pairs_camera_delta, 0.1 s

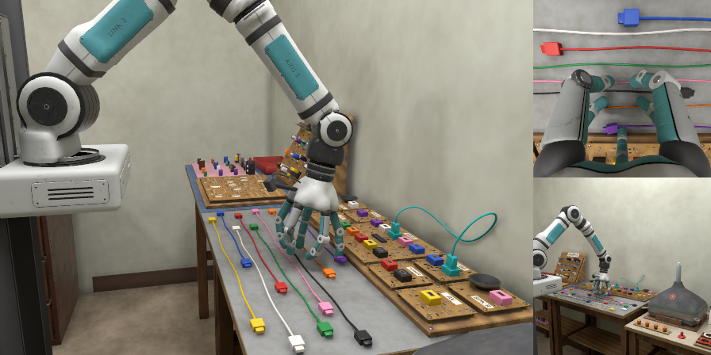R 71 145 898, -24 96 15, 62 3 78, 87, tips 0 -32 147, 30 -10 147, 19 26 147, -53 73 146, -30 -10 147. Base. Camera 373, 0 -98 -22

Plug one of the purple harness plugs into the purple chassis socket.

position x=-14 y=+1 z=-4 rotation rx=+0.4 ry=+0.0 rz=+0.1 grip=-1 thumb thumb_x=+0 thumb_y=+0 thumb_z=+0 index index_x=+0 index_y=+0 index_z=+0 middle middle_x=+0 middle_y=+0 middle_z=+0 ring ring_x=+1 ring_y=-1 ring_z=+1 little little_x=+0 little_y=+0 little_z=+0 | base forward=+0 left=+0 turn_left=+0.0
